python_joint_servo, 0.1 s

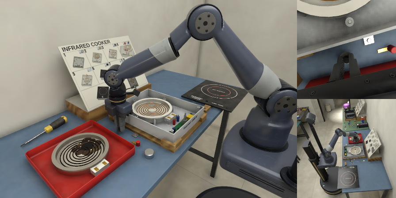R joints -33 54 64 0 63 -58, 532 305 17, -1 0 -100, -100 -1 1, 14. Torso joints 461. Base. Camera 41 719 466, 57 -69 -45, -77 -63 0
arm.servo_j([-0.571, 0.939, 1.109, 0.004, 1.097, -1.007])
arm.gripper.move(0.014)
torso.move(0.461)
base.move(0.000, 0.000, 0.000)

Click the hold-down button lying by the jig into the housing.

arm.servo_j([-0.568, 0.861, 1.081, 0.004, 1.205, -1.010])
arm.gripper.move(0.000)
